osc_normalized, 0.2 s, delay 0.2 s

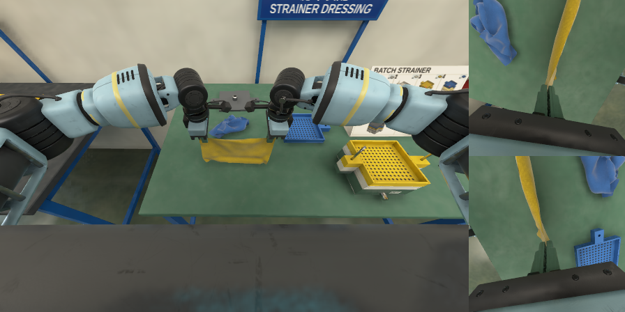R 525 -127 154, 13 0 -99, 99 0 13, 2. L 525 105 154, 13 0 -99, -99 0 -13, 2. Base. Head 0 54. Camera 149 0 572, 58 0 -81, 0 -100 0

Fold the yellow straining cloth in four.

[0.182, -0.005, 0.064, 0.004, 0.059, 0.001, 0.95, 0.187, 0.000, 0.059, -0.001, 0.054, 0.000, 0.95, 0.000, 0.000, 0.000, 0.000, 0.000]
